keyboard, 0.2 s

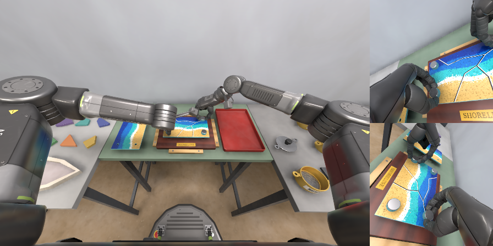R 92 456 442, 0 100 -1, -97 1 24, 17, tips 15 30 124, 24 62 126, 6 62 125, -10 43 56, -22 41 51. L -80 456 360, 0 100 1, 33 1 -94, 17, tips 14 -29 124, 24 -61 126, 6 -61 125, -10 -43 56, -22 -42 51. Base. Head 0 46. Camera 525, 0 75 66, 100 0 0

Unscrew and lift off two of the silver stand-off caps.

R> r1 q21 x15 index 1 -1 -1 middle -1 0 0 L> f1 q21 x15
